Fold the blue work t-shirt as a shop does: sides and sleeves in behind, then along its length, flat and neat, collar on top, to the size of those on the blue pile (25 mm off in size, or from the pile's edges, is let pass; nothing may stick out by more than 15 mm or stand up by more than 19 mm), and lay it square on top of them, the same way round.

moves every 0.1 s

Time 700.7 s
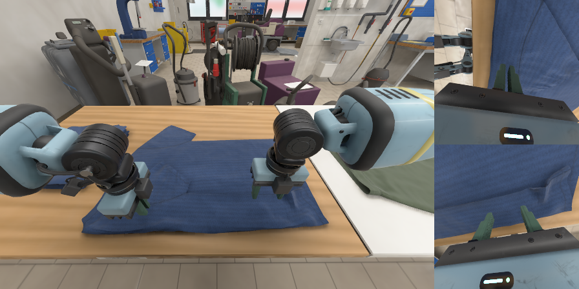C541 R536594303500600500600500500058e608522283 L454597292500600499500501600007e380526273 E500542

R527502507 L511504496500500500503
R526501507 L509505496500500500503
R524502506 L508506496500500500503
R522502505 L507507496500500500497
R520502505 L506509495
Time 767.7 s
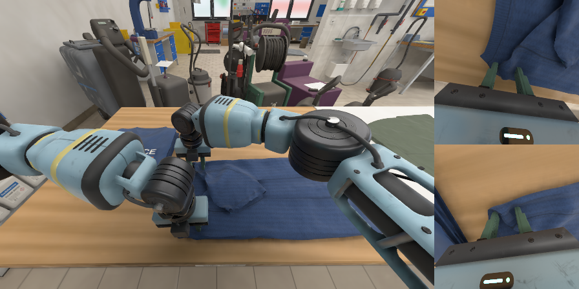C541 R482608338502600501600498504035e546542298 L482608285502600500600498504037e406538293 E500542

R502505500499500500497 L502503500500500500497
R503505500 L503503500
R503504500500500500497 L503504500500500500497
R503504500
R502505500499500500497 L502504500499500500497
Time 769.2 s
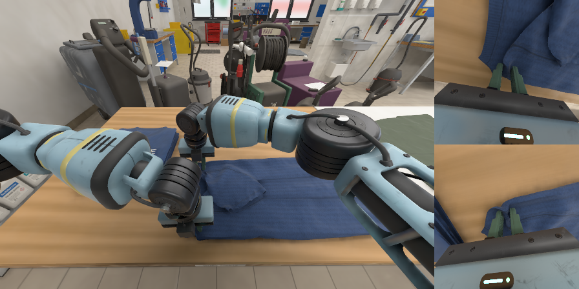C541 R485608338502600501600498505014e549541298 L486608286503600501600497504017e409538294 E500542

hold
R501504500499501500497 L501504500499500500497
hold
R501505500500500500497 L500504500500500500497
hold
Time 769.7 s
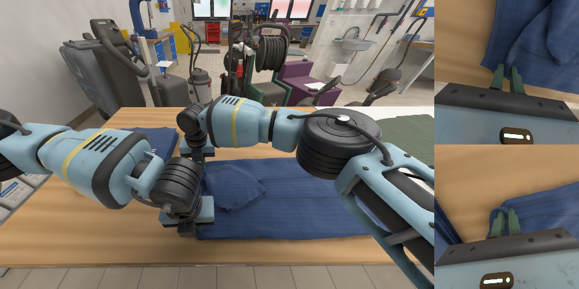C541 R485608338502600501600498504009e550541298 L486608286503600501600497504014e409538294 E500542

hold
hold
R500505500499500500500
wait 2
R500505500500500500496 L500504500499500501494
hold
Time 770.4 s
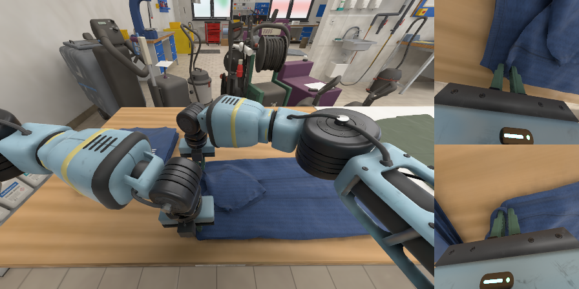C541 R485608337502600500600498505005e550541298 L486608286502600501600497504012e409538294 E500542

R501505501500500500497
L499504500500500500496
hold
hold
hold
L500504500499500500497
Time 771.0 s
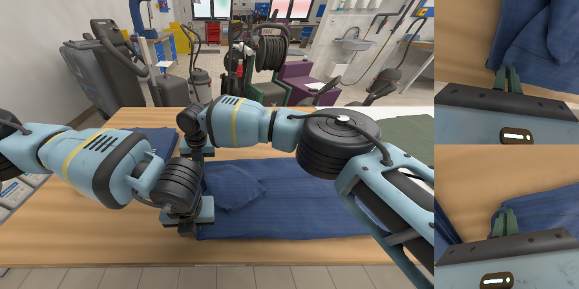C541 R485608337502600501600498505004e550541298 L486608286503600501600497504006e409538294 E500542

hold
hold
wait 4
R502501501 L500500500
R503498501499501501500 L501497500
R503494501 L503493500500500501500
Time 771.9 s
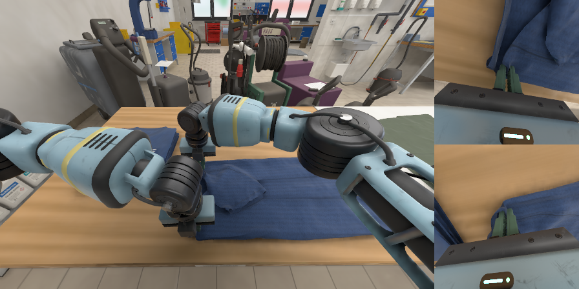C541 R486607337501600500600499504004e551541298 L486607285502600500600498504006e409538294 E500542

R503490501 L503489499
R503487500 L503488499499500501497
R503488500500500501500 L502488500499500501500
R503490501 L503489500500500501500
R503492501500501501500 L503492500500500501500
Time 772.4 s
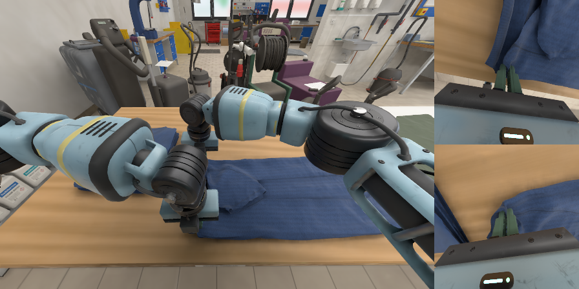C541 R487601338500600500600500504004e553538298 L488601285500600500600500504006e411534294 E500542

R501495500 L501496500
hold
hold
hold
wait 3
R511493501501500500500 L510493500501500500500
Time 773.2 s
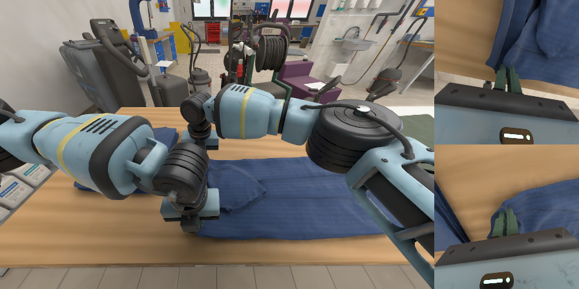C541 R487600338500600500600500503004e554538299 L488600285500600500600500504006e412534294 E500542

R520486502502500500500 L520486500502500500500
R520484502502500500500 L520484501
R514487501 L514487500501500500500
R511488501501500500500e512489499 L510488501e506495501
R511487501502500500500 L511488500501500500500e512488500
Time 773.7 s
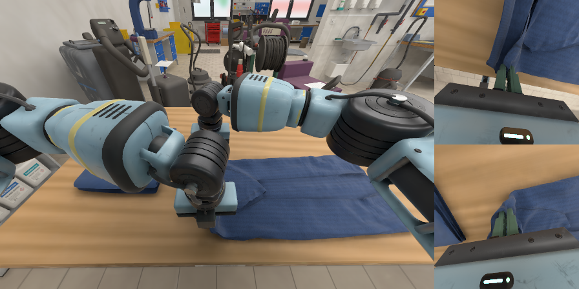C541 R496593338500600503600500504004e563533299 L496593286500600503600500504006e420530296 E500542

R513486501e513490498 L514487500501500500500e514486500
R514487500501500500500 L515485500501500500500e514492501
R514484501 L515484501502500500500e513492501
R514488500501500500500 L514488500e515491500
R515485501 L515486501501500500500e516490499
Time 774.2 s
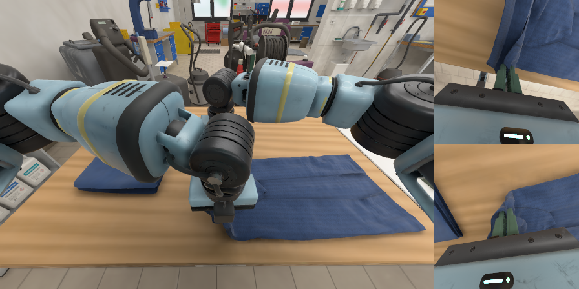C541 R503586339500600505600500504004e571527297 L504585286500600505600500504006e428524296 E500542

R515484501501500500500 L516484501e515491499
R515486500501500500500 L516485500501500500500
R516485501502500500500 L516485500502500500500
R516485501 L517485501
R516485501501500500500 L517485501501499500500
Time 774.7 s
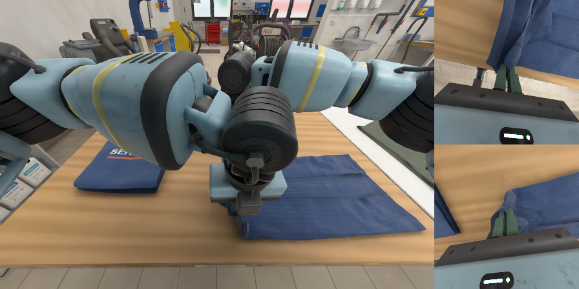C541 R512577339500600508600500504004e579523295 L513577286499600508600500504006e437519295 E500542

R516486501 L516486501501499499500
R516486500501500499500 L516487500501500499500
R515487501 L515487500501500500500
R514487501502500500500 L515486501501500500500
R515488501 L515487501501500500500
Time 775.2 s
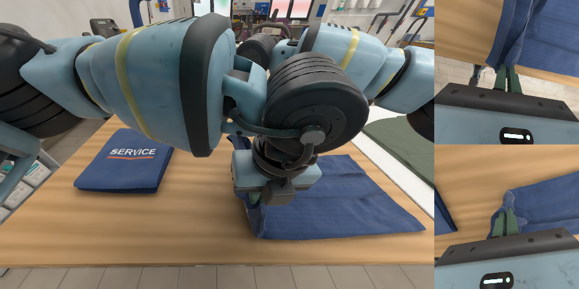C541 R520569340500600510600499504004e586520293 L521569287500600509600500504006e445515294 E500542

R514488500 L514489500501500500500
R513489501 L513489500
R512490501501500500500e508492495 L513490501
R511491501 L512491501501500500500
R510491500 L511492500
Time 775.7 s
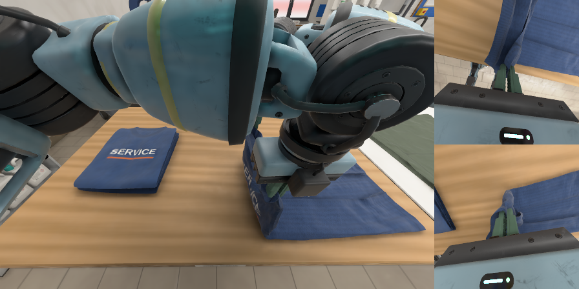C541 R527564340500599511600500504004e591517290 L529564287500599511600500504006e452512292 E500542

R509493500 L509492500
R507494500501500500500 L507493500
R504496500 L504496500
hold
hold
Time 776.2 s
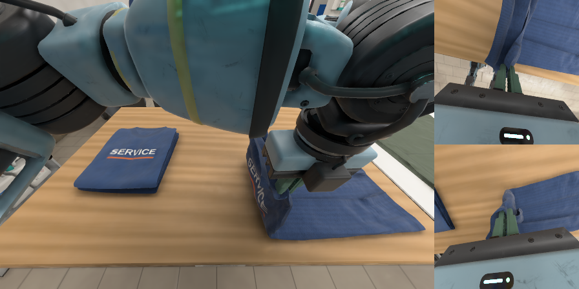C541 R530561340500599512600500504004e593516289 L532561287500599511600500504006e455511290 E500542

hold
hold
hold
hold
hold
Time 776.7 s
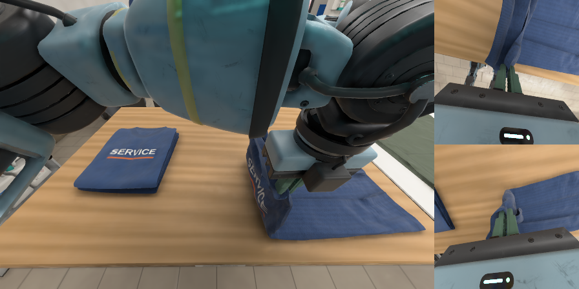C541 R530561340500599512600500504004e593516289 L532561287500599511600500504006e455511290 E500542

R499500501 L499500500 B500499500
R497500501 L498500500 B500498500
R496500500 L497500500 B500496500
R495500500 L495500500 B500495500
R494500500 L494500500 B500494500
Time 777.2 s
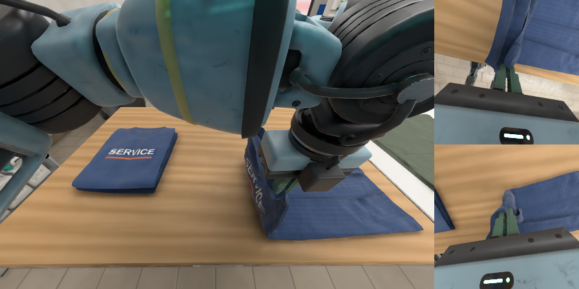C541 R528561340500599512600500504004e592516290 L530561287500599511600500504006e453511291 E500542

R493500500 L492500500 B500493500
R492500500 L491500500 B500491500
R491500500 L491500500 B500490500
R490500500 L490500500 B500489500
R488499500 L489500499 B500489500
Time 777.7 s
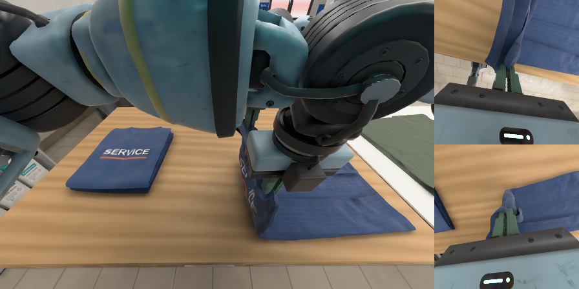C541 R523561340500599512600500504004e588516291 L525561287500599511600500504006e448511292 E500542

R487499500 L487499500 B500488500
R486500500 L486500500 B500487500
R487500500 L486500500 B500486500
R486500500 L486500499 B501485499
R485500500 L485500499e485497499 B501484499
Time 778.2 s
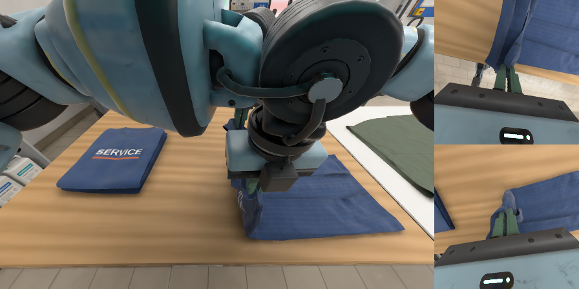C541 R516561340500599512600499504004e581516293 L517561287500599511600500504006e441511292 E500542

R484501500e485496502 L484500500 B500484500
R484500500 L484500500 B500484500
R483498499 L484499499 B500484500
R483500500 L483500500 B500483500
R484501501 L483500500 B500483500
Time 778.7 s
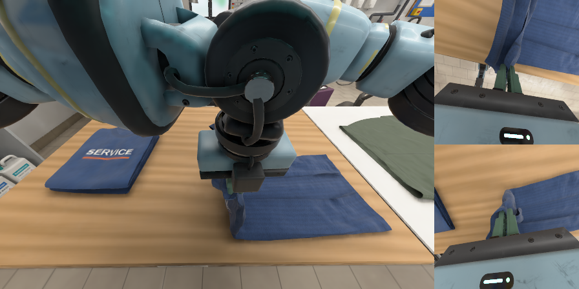C541 R507561340500599512600499504004e573515294 L508561287500599511600500504006e432511292 E500542

R483500500 L483500500 B500483500
R483499500 L484500499 B500483500
R483500500 L484500499 B500483500
R484500500 L484500500 B500484500
R485500500 L484500500 B501484499
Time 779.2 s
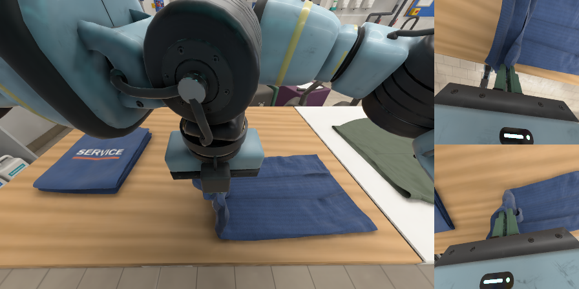C541 R497561340500599512600500504004e564515295 L499561287500599511600500504006e423512291 E500542

R484500500 L484500499 B501484499
R485500500 L485500500 B500485500
R486500500 L486500500 B500486500
R486500500e485498498 L486500499e486499496 B500487500
R487500500 L487500500 B500487500
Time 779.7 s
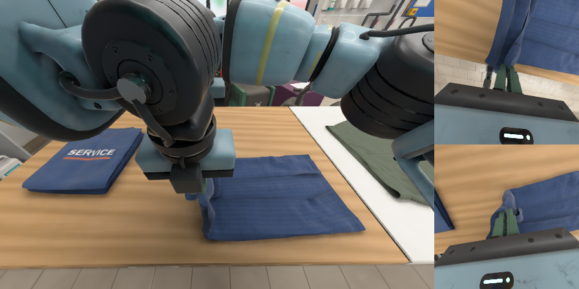C541 R490561339500599512600499504004e556515294 L491561287500599511600500504006e415513290 E500542

R488500500 L488500500501500500500 B500488500
R489499500 L489500500 B500489500
R490500500 L490500500 B500490500
R491500500 L491500500 B500491500
R493500501 L493500499 B500492500
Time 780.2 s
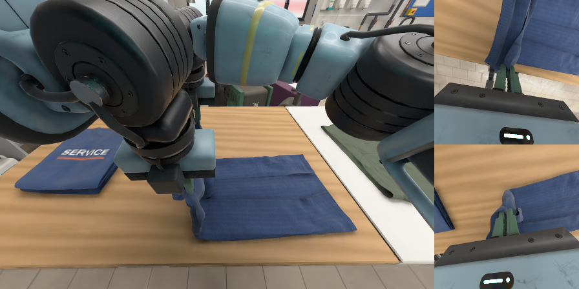C541 R484561339500599512600500504004e551516294 L486561287500599512600500504006e409513288 E500542

R494500501 L494500499 B500494500
R494500500 L494500500 B500495500
R495500500 L495500500 B500496500
L497500500 B500497500
R499500500
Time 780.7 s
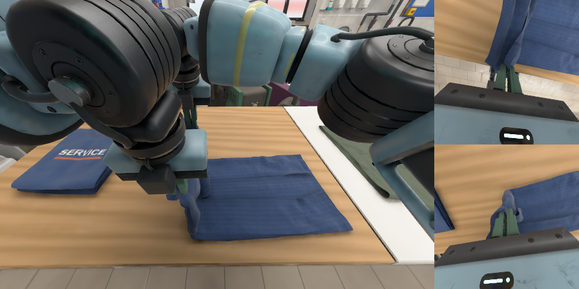C541 R482561339500599512600500504004e548516293 L484561287500599512600500504006e407514287 E500542

hold
hold
hold
hold
hold
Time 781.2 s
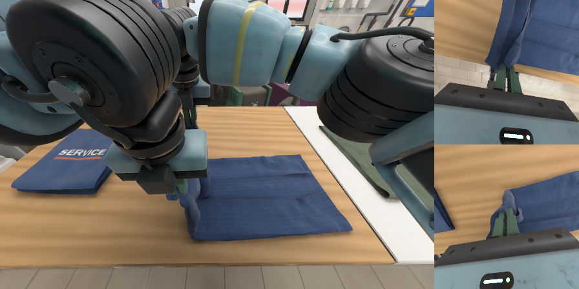C541 R482561339500599512600500504004e548516293 L484561287500599512600500504006e407514287 E500542

hold
hold
hold
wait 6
R503497500 L503497500
R507493500 L507493500
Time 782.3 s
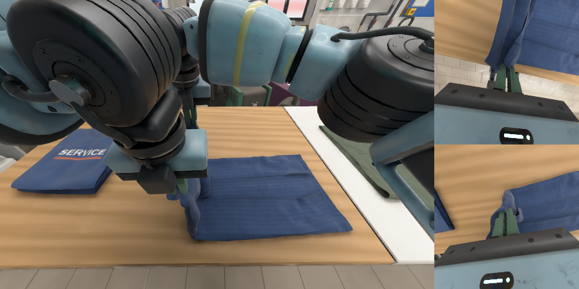C541 R482560339500599512600499504004e549516293 L484560287500599512600500504006e408514287 E500542

R510491501 L510491500
R512490501501500500500 L512490500501500500500
R513489501 L513489501
R514489500 L515489501
R515489501 L516489500
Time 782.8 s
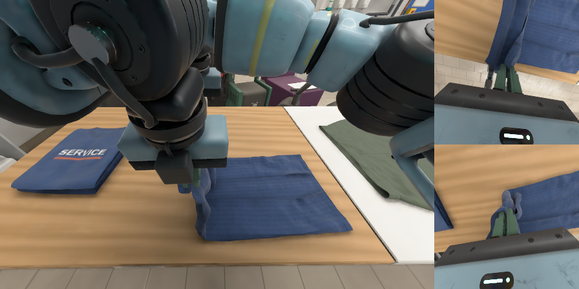C541 R489555340500599513600500504004e555513293 L491555287500599513600500504006e414510288 E500542

R516489501 L517489500
R517489501501500500500 L517489501
R518490501 L517490501501500500500
R518491501 L518491501
R518491501e515493497 L519491500
